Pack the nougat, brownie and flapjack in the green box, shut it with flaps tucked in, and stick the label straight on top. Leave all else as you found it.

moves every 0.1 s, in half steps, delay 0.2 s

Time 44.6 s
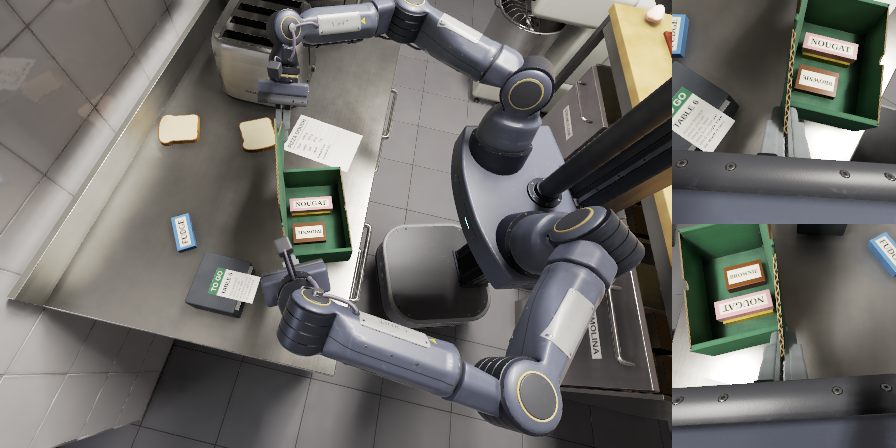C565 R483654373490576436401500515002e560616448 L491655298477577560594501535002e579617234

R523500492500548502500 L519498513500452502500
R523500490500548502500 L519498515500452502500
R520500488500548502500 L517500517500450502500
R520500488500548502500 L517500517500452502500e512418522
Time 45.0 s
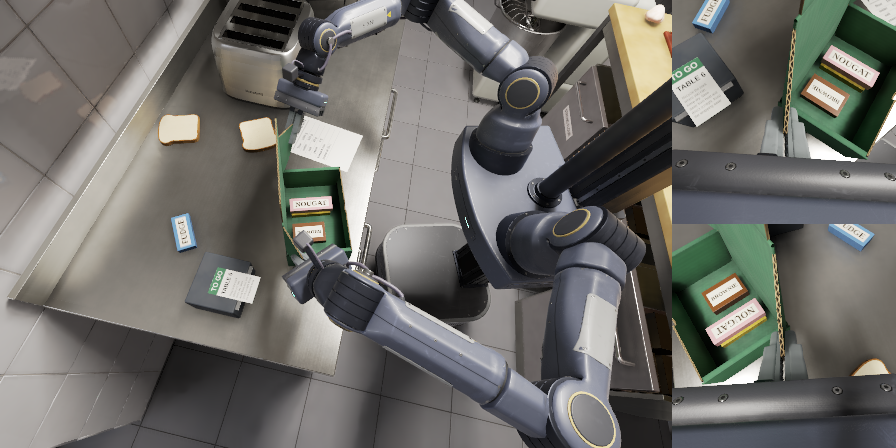C565 R487654372467576444413499549002e569605455 L495655300456576549575501566002e588606230

R518502487499546504500 L515500518501454504500e504418534
R518502487499544504500 L513502516501456504500e495428541
R516502487499542504500e502428445 L513502516501458504500e486456535
R516504487499538504500e493464459 L511504516501460506500e478486526
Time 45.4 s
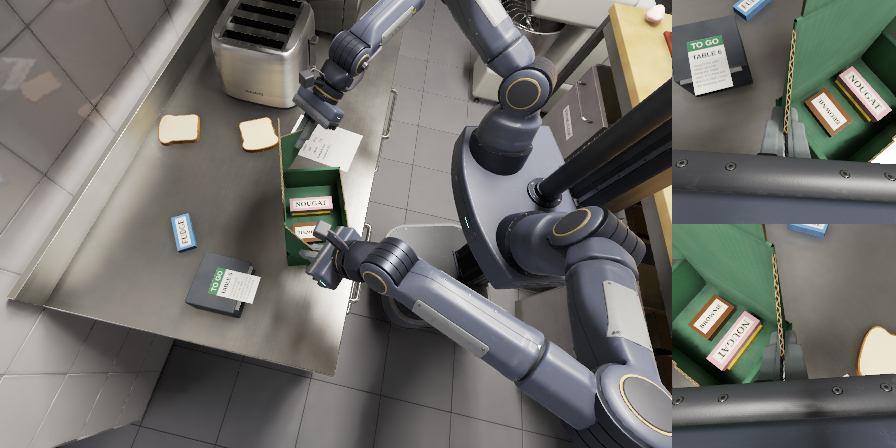C565 R491655369449574456433498574002e572590451 L498655303441574533551503586002e590593234

R516506485497540507500e482490469 L511504518503460508500e468502524
R516508485495542509500e471510473 L511506518504458509500e459516523
R516510485494544513500 L511508518504458513500
R516512485491544520500 L512512520505458519500
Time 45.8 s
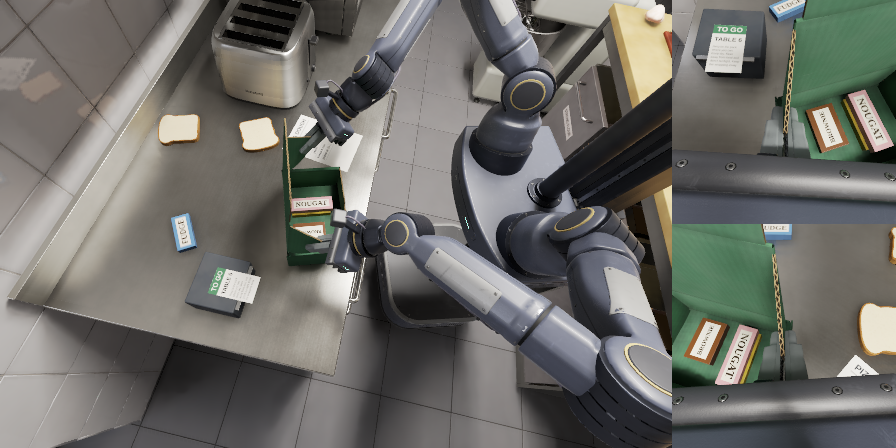C565 R494655367434570472459497591002e572580442 L500656306430570514522503598002e587587240

R516516489490536524500 L511516516505464526500
R517522493490526534500 L515522514504472536500
R518528497493516542500 L518526507501484542500
R516530501496506545500 L519530503498494545500
